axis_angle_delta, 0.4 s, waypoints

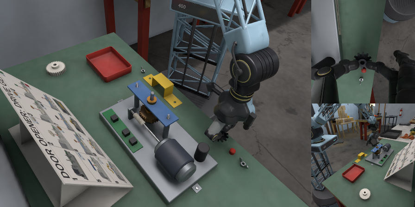R 661 311 51, 0 0 -100, -91 42 0, 16, tips 0 -22 158, 30 94 176, 0 17 160, -30 95 176. Camera 1167 286 676, -61 -26 -75, -46 89 7

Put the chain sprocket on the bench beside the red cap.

position: -0.1 0.6 -2.9; rotation: 0.64 -0.76 0.14 0.4; gripper: 0.1; thumb: 0.0 0.8 -0.4; index: 0.0 0.1 -0.1; middle: 0.0 -1.1 -0.6; ring: 0.0 0.0 0.0
